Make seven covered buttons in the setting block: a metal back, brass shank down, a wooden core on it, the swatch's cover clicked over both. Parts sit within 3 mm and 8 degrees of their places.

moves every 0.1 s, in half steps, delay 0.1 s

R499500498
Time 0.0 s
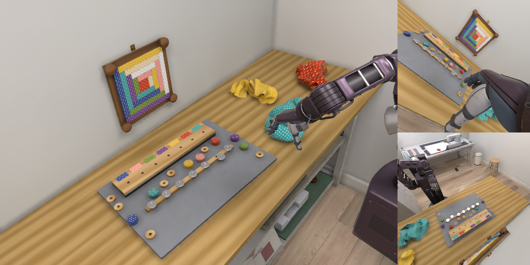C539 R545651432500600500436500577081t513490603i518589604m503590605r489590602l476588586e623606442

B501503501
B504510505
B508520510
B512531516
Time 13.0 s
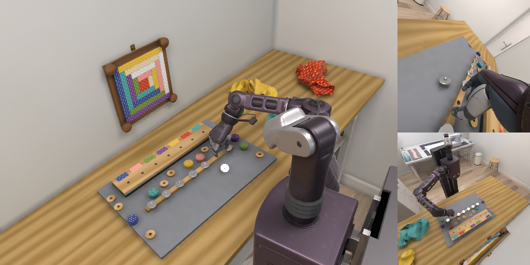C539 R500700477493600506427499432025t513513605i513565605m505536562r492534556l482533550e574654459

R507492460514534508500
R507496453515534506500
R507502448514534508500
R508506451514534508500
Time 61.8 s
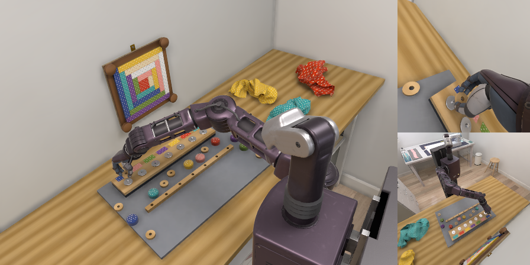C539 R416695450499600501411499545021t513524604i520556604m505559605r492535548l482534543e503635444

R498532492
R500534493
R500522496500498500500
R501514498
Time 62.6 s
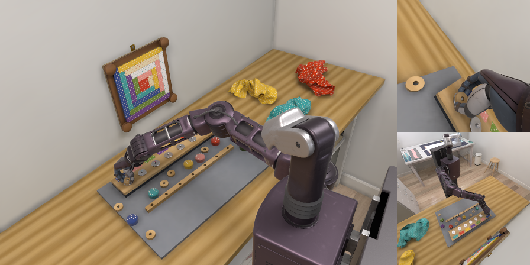C539 R415703450500600501411499545021t513524604i520556604m504559605r491535547l482534543e501639444

hold
hold
R502500497500502500500t500506499i500498500m500495499
Rt500501500i500499500m500499500
R501498498500504500500t500498500i500502500m500502500
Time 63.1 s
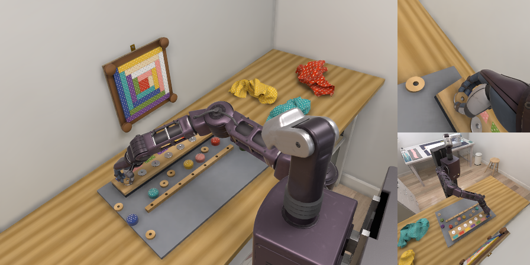C539 R415703450499600501411499545022t513523604i520556605m504559605r491535547l482534543e501639444

Rt500497500i500504500m500504500
R499486497500504500500t500493500i500507500m500506500r500500501l500500501
R499476490t500493500i500507500m500506500r500499504
R493474464m501502500r500499503l500499504
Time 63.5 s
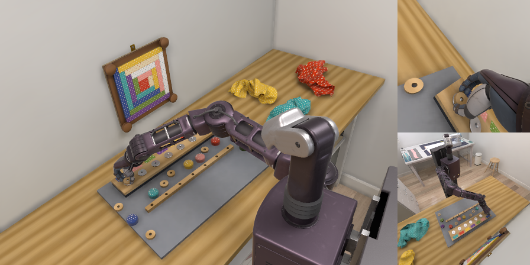C539 R415701450499600500412499548032t513518604i520561605m504564605r491535548l482534543e501639444

R486482432500498500500m501500500r500499506e476478477
R481496413501496498500
R480508412
R484520428500496500500t500499500r500500502l500500501
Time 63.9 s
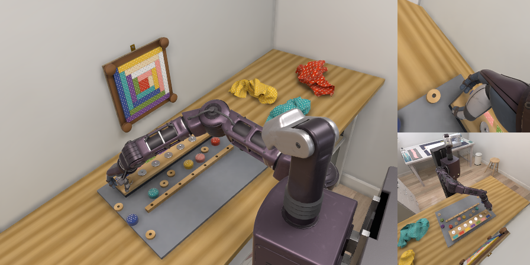C539 R412699436500600501411500546038t513515604i520564605m505565605r491534554l482533547e498635440

R490524450l500500501
R496518472i500501500l500500501
Rl501500501
Rl501500501
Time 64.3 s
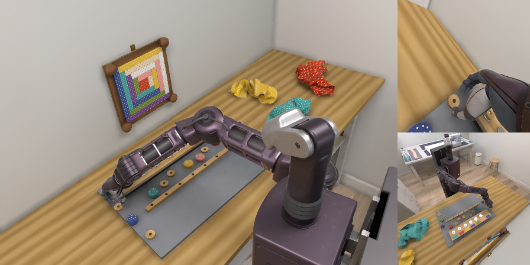C539 R410703427500600501411500545038t513514604i520565605m505565605r491534555l481533548e493637435

Ri500500501
Rl500500501
R501508498
R501526498
R501536498
R499530497
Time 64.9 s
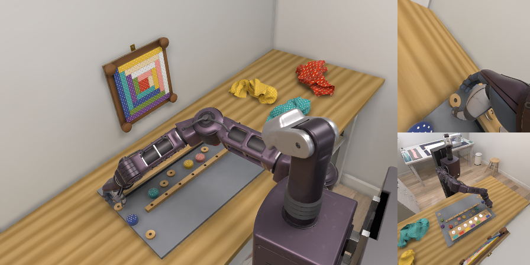C539 R410705427500600500411500545039t513514604i520565606m505565605r491534555l482533549e493639435

R499518497
hold
R501500498
R501500498
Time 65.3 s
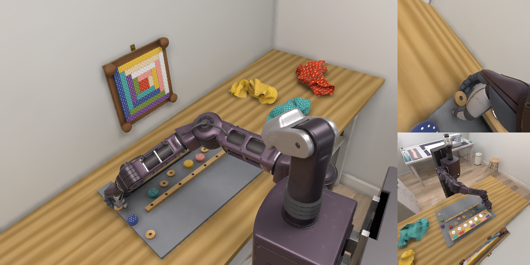C539 R410710427500600500411500545039t513514604i520565606m505565605r491534555l482533549e492642435

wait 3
R501500498500498500500t500511500i500489499m500489500
R501500498500496500500t500504500i500497499m500498500
Rt500508499i499495499m500497499r500500498l500500499
R499500497500496500500t501514497i499494499m500495498l501500498
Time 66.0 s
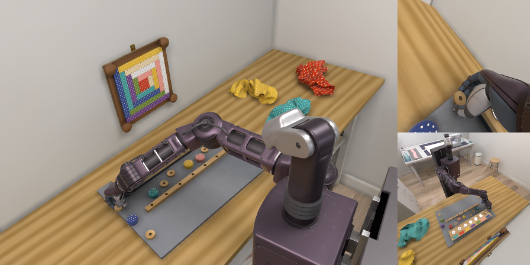C539 R410710427500600500410500544029t513518604i520559605m505560605r491534555l482533549e493642435

Rr500500497
R501496498l501500498
R501476498500498500500t501508498r500500498l500500498e502480501
R503454502t501506499m500497500r500500498e507464504
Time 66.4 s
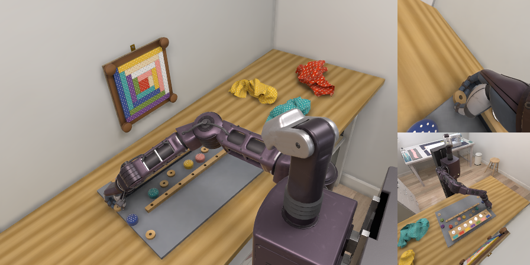C539 R410709427500600500409500542023t513522604i520558605m505558604r492534553l482533547e493642435

R515436525502500501500r500500498l500500498
R529434554i500495499r500500498
R540444579500502500500i500496499r500500498l500501498
R546464592501504498500t501509498i499495499m500496499r500501498
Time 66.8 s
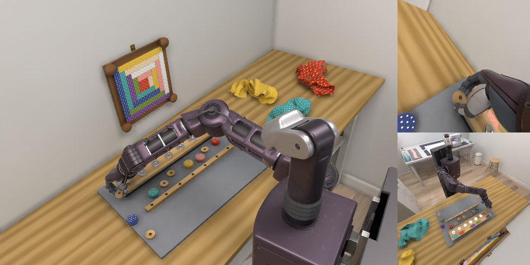C539 R414697435499600501409499542024t513522604i520558605m505558605r492534550l482533545e497634439

R550482596e557492545
R550492594500502500500e553496540
R542502580500502500500r500501498l500501499
R530508559t501510498i500494499
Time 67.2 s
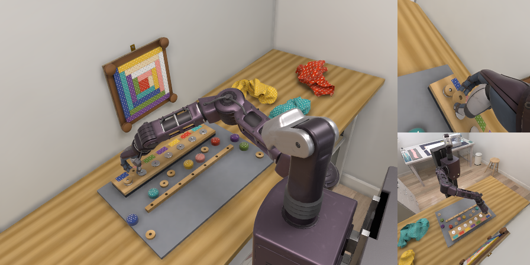C539 R424694455500600501410499544023t513522604i520558605m505557605r492535549l482534544e509632449

R517508531t501509498
R506502510r500501499
hold
hold
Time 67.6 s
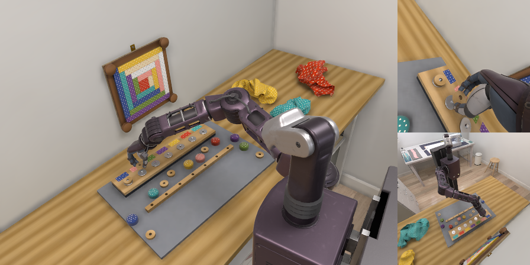C539 R427695461500600501410500544023t513522604i520558605m506557605r492536547l482535543e513634452

hold
R500516496
R502530497
R501532498
R501522498
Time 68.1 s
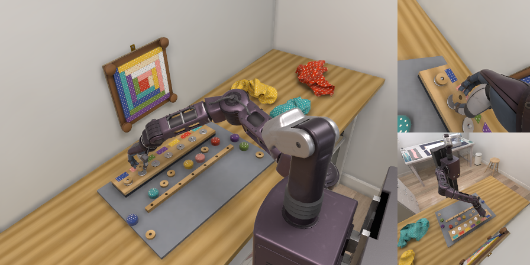C539 R427698461500600501410500544023t513522604i520558605m506557605r492536547l482535543e513635452

R499514497
R502512497
R501506498
hold
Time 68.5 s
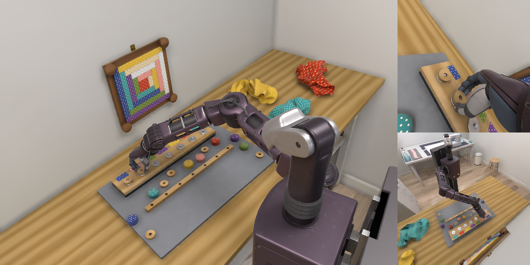C539 R427702461500600501410500544023t513522604i520558605m506557605r492536547l482535543e512638452

hold
hold
R499500497500502500500t501504499i499497499m500498499
R499498497500504500500t500501500i500499500m500499500
R501498498500504500500t500498500i500502500m500502500
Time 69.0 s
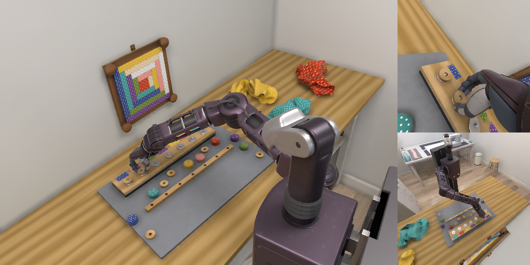C539 R427703461500600501411500545023t513522604i520558605m506557605r492536547l482535543e512638452

R501496498500504500500t500496500i500505500m500505500
R501486498t500493500i500508500m500508500r500500501l500500501
R502474489500502500500i500506500r500498505l501498504
R510470455r500499504l500499503e507468500
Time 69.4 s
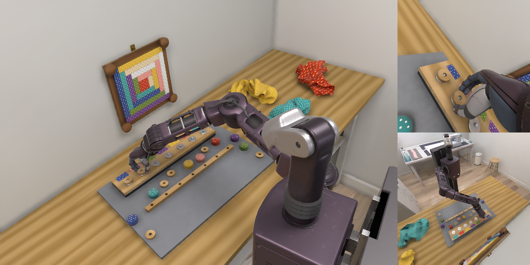C539 R427702461500600501412500547032t513517604i520562605m506562605r492536547l482535543e512637451

R519474416m500501500r500498504l500498504
R523480393r500499504l500499503
R525488385500498500500r500499504l501499503
R524494387r500500503
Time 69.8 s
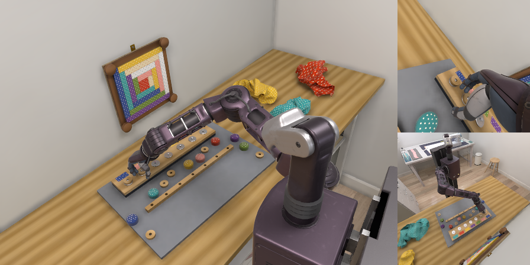C539 R430697447500600501412499547040t513514604i520565605m506566605r492534552l482533548e513631451

R525500385l500500501e478484482
R524504384500498500500l500500501e471490478
R524508384e462492471
R524516387
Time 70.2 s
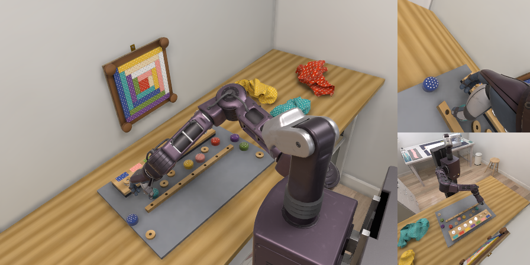C539 R435696424499600501411499546040t513513604i520565605m506566605r492534555l482533550e509628448

R524522391
R520526410498498499500
R515526435
R508518466
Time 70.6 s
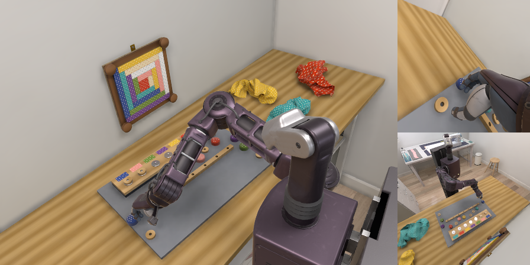C539 R440701403499600501411499546040t513513604i520565605m506566605r492534555l482533550e500630441

R504508486
hold
hold
hold
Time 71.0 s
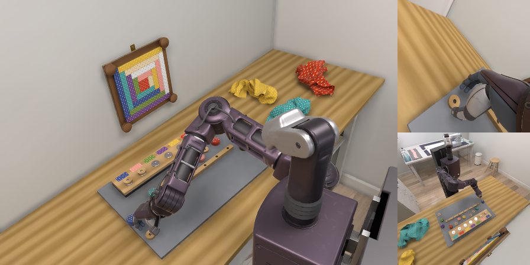C539 R441703399500600500411499545040t513513604i520565605m506566605r492534555l482533550e498632439

hold
R500500500
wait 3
R501516498
R501532498
R501534498e491522495
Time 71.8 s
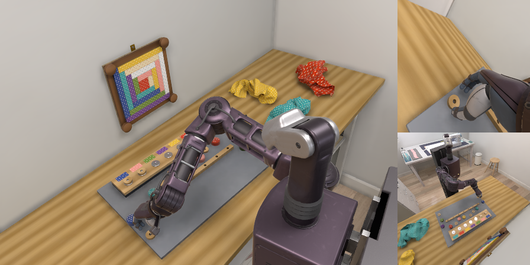C539 R441704399500600500411499545040t513513604i520565605m506566605r492534555l482533550e498633439

R500526496e493514496
R502514497e494506494
Re500500500
R501500498
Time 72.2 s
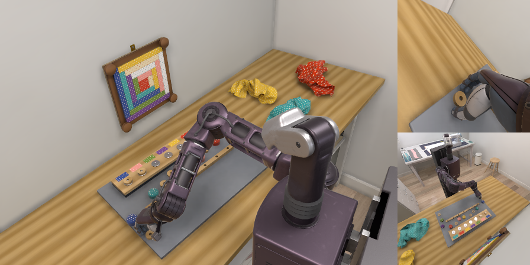C539 R441710399500600500411499545040t513513604i520565605m506565605r492534555l482533550e496636439

hold
Ri499499500
Rt499512500i499488500m500488500
R499500497500498500500t500504500i499497500m500498500
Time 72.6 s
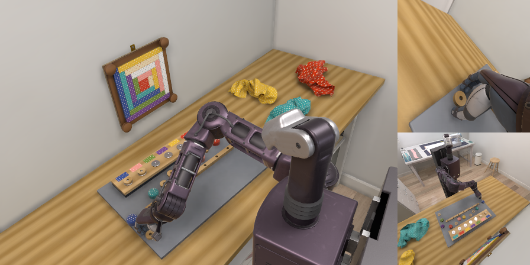C539 R441710399500600500411499545039t513513604i520565605m506565605r492534555l482533550e496636439

R499500497500496500500t500510499i500495499m500496499r500500498l500500498
R499502497502496501500t501515497i499493498m499494498l501500498
R500500500502496501500r500500497
R501500498500496500500t501511497l501501498
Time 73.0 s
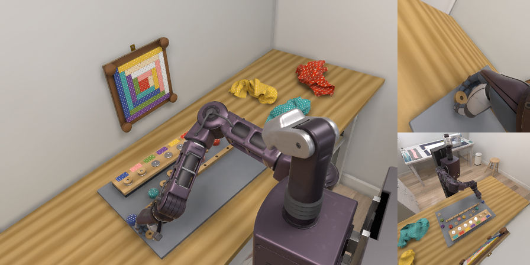C539 R441710399499600501410499543024t513522604i519557605m505559605r492534553l482533548e497636439

R500488500t501509498r500500498
R501466498t500507499i500497500m500496499r500500498l500500498
R500448516r500500498l500500498
R499444550t500507498r500500498
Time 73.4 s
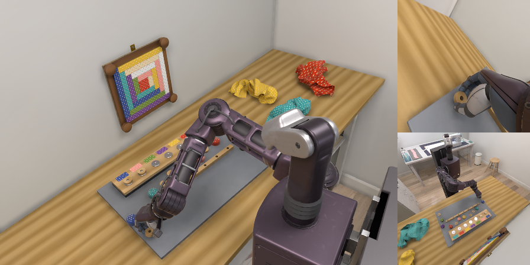C539 R441705399499600500409499542023t513522604i519557605m505559605r492534551l483533546e498634440

R497450584t500509498i500495499m500494499r500500498l500500498
R496462602500502500500e562472541
R497474605
R496480606t501511497i499495499m500493498r499501499l500501499
